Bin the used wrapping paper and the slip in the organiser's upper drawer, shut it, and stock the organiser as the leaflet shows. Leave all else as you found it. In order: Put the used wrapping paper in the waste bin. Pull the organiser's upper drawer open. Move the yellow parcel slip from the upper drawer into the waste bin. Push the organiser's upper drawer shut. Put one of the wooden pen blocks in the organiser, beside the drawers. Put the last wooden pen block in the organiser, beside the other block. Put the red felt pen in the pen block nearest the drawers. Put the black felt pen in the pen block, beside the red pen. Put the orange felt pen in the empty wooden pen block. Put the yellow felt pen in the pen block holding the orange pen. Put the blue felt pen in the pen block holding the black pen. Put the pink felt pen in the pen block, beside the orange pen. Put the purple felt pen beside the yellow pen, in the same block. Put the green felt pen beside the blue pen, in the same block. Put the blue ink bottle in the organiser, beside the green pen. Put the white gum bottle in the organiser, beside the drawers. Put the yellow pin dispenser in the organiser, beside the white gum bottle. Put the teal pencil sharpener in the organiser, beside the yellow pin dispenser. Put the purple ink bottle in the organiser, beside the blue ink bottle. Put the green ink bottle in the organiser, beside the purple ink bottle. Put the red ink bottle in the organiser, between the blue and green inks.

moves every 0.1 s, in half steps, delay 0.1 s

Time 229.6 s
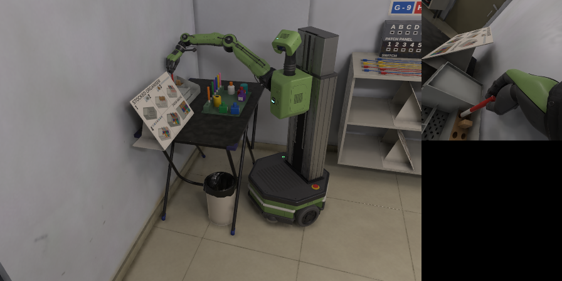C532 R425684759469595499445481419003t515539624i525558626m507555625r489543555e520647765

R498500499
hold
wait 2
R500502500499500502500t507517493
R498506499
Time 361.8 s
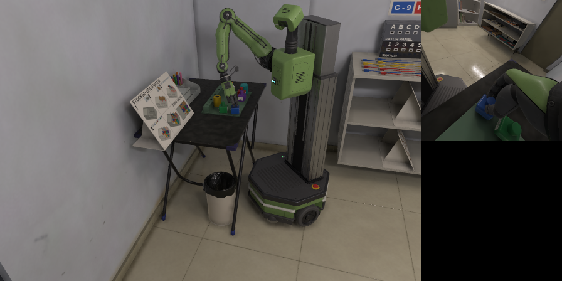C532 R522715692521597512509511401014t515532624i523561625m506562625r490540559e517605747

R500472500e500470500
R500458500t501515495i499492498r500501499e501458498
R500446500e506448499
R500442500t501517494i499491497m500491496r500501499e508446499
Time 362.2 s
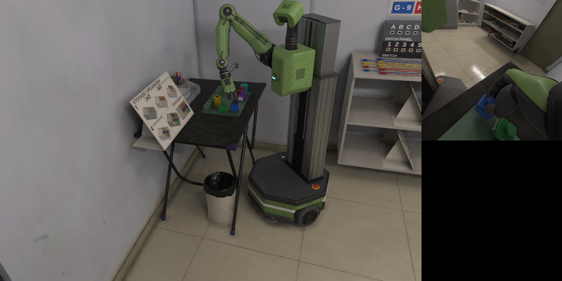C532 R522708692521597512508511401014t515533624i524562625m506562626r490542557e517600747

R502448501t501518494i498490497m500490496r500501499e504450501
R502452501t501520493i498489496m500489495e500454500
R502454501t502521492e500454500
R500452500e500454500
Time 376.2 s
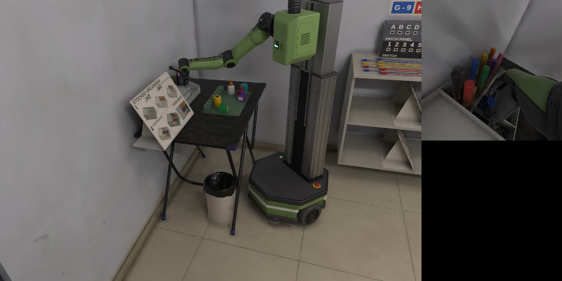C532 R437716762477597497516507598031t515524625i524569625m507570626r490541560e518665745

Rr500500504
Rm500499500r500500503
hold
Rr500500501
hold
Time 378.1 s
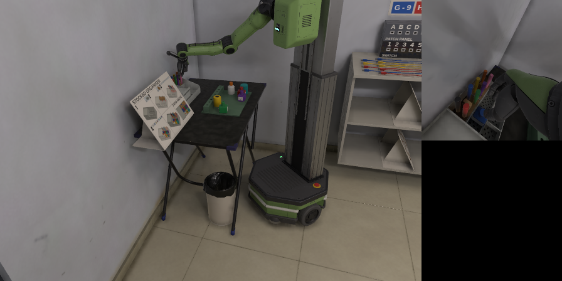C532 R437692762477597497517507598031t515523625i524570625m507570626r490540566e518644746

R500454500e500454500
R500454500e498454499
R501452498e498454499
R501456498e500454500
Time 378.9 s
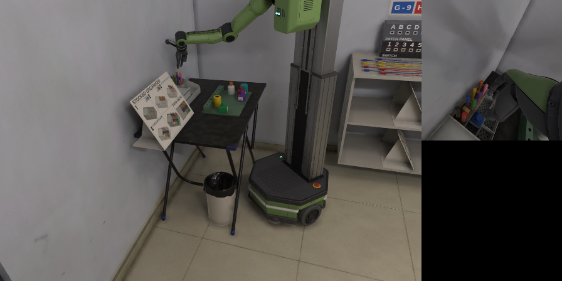C532 R437676762477597497516507598031t515523625i524570625m507570626r490540566e518625745

hold
hold
hold
R520502502504498498500t500497500i500503500m500504500
R541508507510494497500
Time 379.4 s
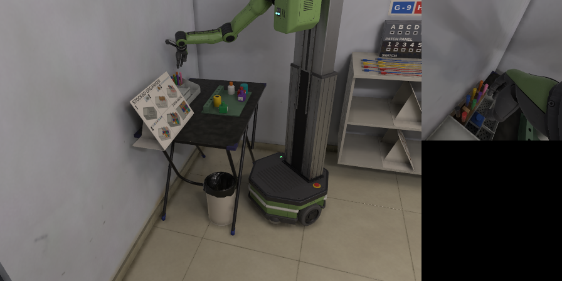C532 R437676762477597497516507598031t515523625i524570625m507570626r490540566e518625745

R567522513514492498500
R583532515514490498500i500501500
R594542510513488495500
R597544508512486494500
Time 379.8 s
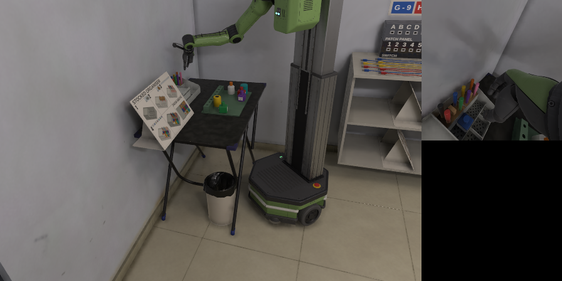C532 R450680764479598504511498599037t514521625i524573625m507573626r490540566e530630753

R600542504509486494500
R601540503507484493500
R602538501504486491500
R603536500501486491500
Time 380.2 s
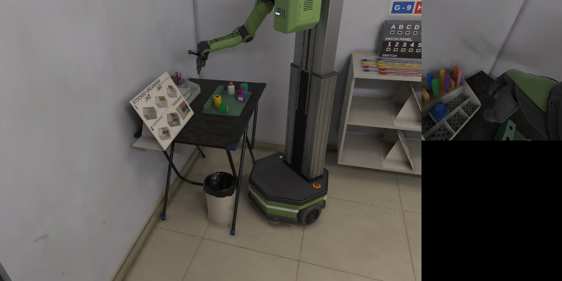C532 R471689766482598509500491600038t514521625i524573625m507573626r490540566e547632764

R603534497500488490500
R604530495498488489500
R604528495496488488500
R606528496496490488500
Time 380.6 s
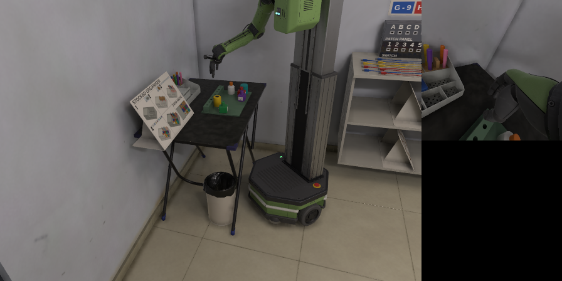C532 R493696765488599509490490599038t514521625i524573625m507573626r490540566e563630772

R601528496494492488500
R591528496494494488500
R568528497493494490500
R546526498493496493500
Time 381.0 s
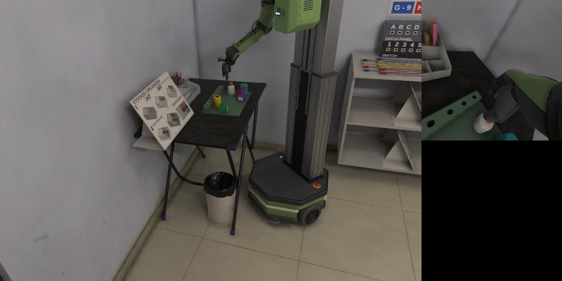C532 R514701765496600504483495598038t514521625i524573625m507573626r490540566e576625777

R521516498
R507506497
hold
hold
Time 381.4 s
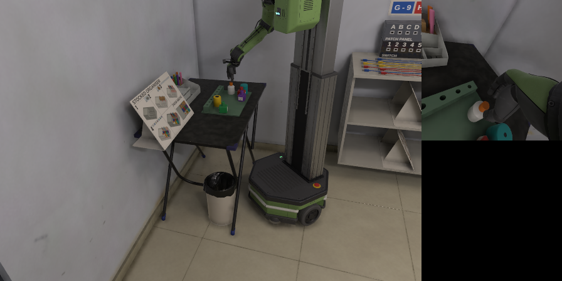C532 R520705764499600501481499598038t514521625i524573625m507573626r490540566e580624778

hold
R500512500498504499500
R500524500498506499500
R500526500498508499500
R500520500498508499500
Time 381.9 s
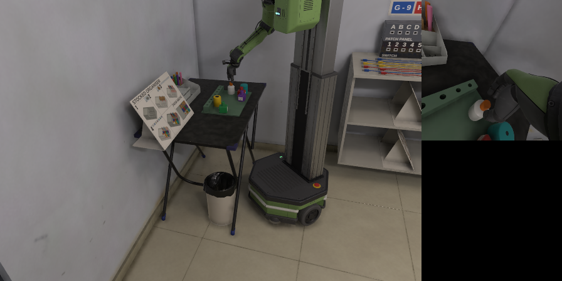C532 R520707764499600500483499599038t514521625i524573625m507573626r490540566e580626776

R500516497498508499500
R501512498500506500500
R500508500500504500500
R500502500500502500500
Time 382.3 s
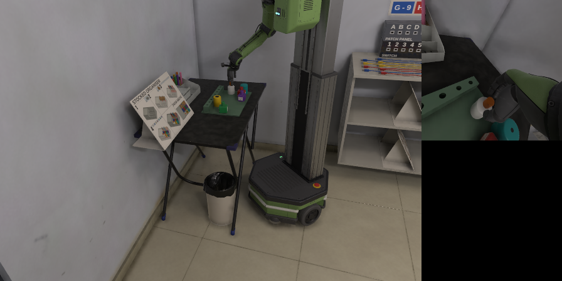C532 R520711764500600500489500599038t514521625i524573625m507573626r490540566e580629773

hold
hold
R500500500
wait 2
Rt501506500i500495500m500494500
hold
Rt500506500i500495500m500494500
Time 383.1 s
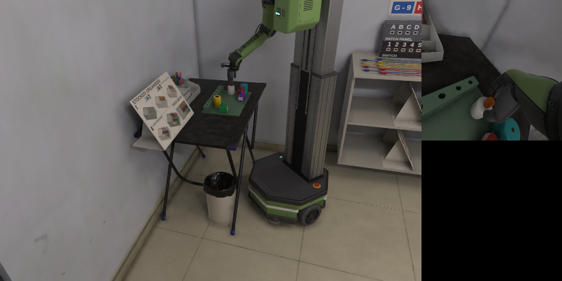C532 R520711764500600500490500599035t515522625i524572625m507572626r490540566e580630773

Rt500505500i500495500m500494500
Rt500505500i500495500m500494500
Rt500505500i500494500m500494500
Rt500505500i500494500m500494500
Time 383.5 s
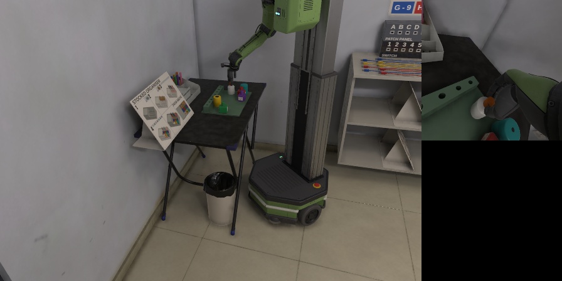C532 R520711764500600500490500599020t515529625i524565626m507563626r490540566e580630772

Rt500500499i500496500m500499500
Rt501509497i499496498m499496497r500500499
Rt501517494i498493497m499493496r500500497
Rt502520493i498492497m499492496
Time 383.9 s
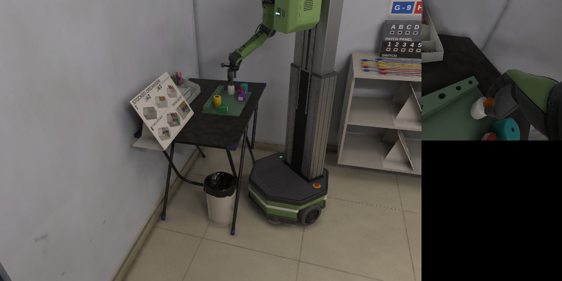C532 R520711764500600500490500599016t515530624i524561626m506560625r490540566e580630773

Rt501515496i499493498m500494498r500500497
R501492498500496500500t501515496r500500497
R501480498500490500500i499492497r500500497
R500470500502486501500t501515495m500493497r500500497
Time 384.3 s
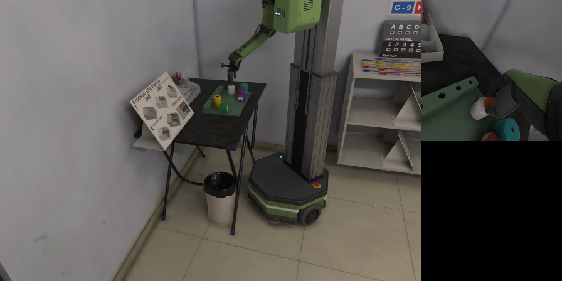C532 R520711764500600500489500599014t515532624i524562626m506560625r490540562e580629773

R500464500502484501500t501516495r500501497
R501464498502484501500t502517494i498491497m500492496
R501468498502484501500t502519493i498490497m500491496r500501498
R501478498500488500500t502520493i498489497r500501498
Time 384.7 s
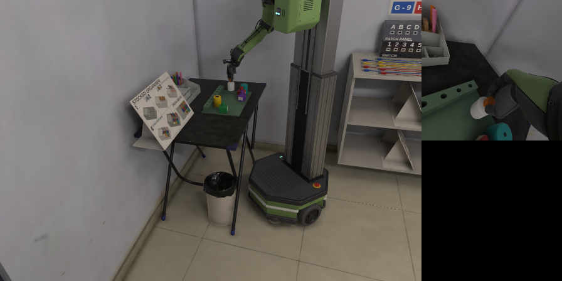C532 R520704764499600501478499598013t515533624i524562625m506560625r490541558e580623778

hold
Ri498489496m499490496r500501499
Rr500501499
hold
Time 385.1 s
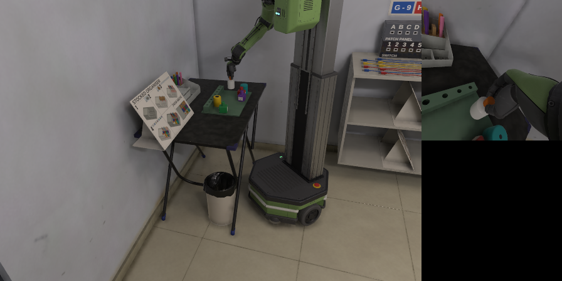C532 R521701764499600501473499596013t515533624i524562626m507560625r490542556e580620781

hold
R481488496502496501500
R459480493503490502500
R429482489503486502500
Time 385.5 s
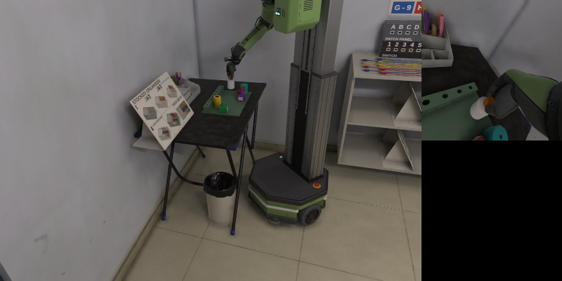C532 R519701764499600501472498596013t515533624i524562625m506560625r490543555e579621781

R406492487504482501500
R392498487503480500500
R388500485502480501500
R388500485500480500500
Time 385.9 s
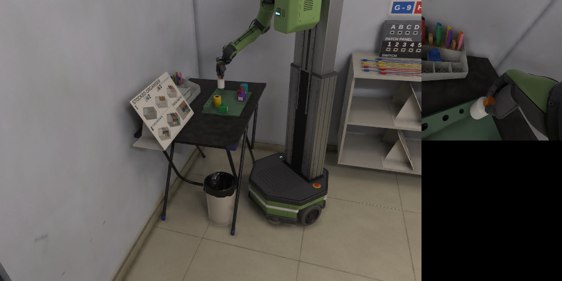C532 R501699762498600504460496592013t515533624i524562625m506560625r490543555e570626777

R388498485500480500500
R387496483500478500500
R386494481500478500500
R389494477498478499500
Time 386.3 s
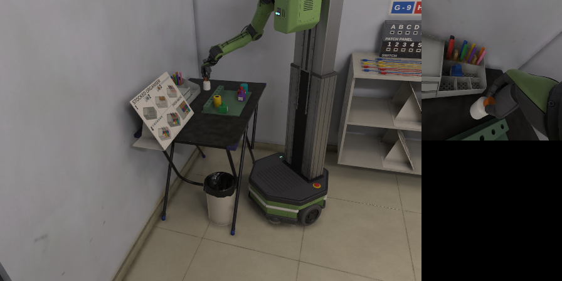C532 R478699758498600504447496585013t515533624i524562625m506560625r490543555e557633767

R392492475498478499500
R404494476497478500500
R422496479499480502500
R454504485499484502500
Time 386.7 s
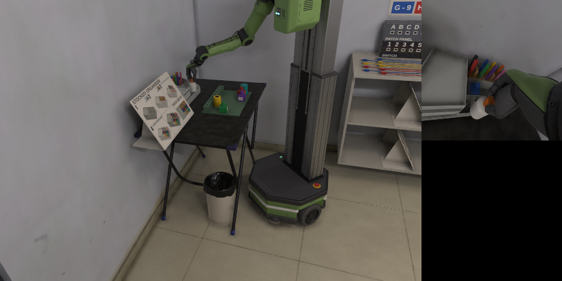C532 R455698753499600502434498575013t515533624i524562625m506560625r490543555e542636756

R479510492499488502500
R495512497500490500500
R500512497500490500500
R502510497502490501500
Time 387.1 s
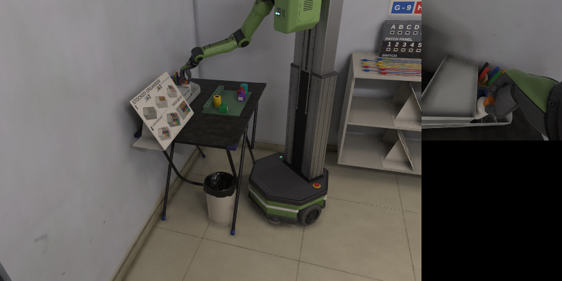C532 R448700751499600502427498569013t515533624i524562625m506560625r490543555e538636751

R501510498502492501500
hold
hold
hold
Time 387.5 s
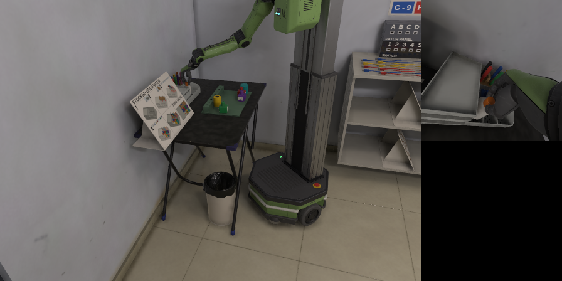C532 R448702751499600502423498564013t515533624i524562625m506560625r490543555e539637751

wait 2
R501500498500500500500
R500502497
R500506497
R500510500501498498500
R500512500501496498500
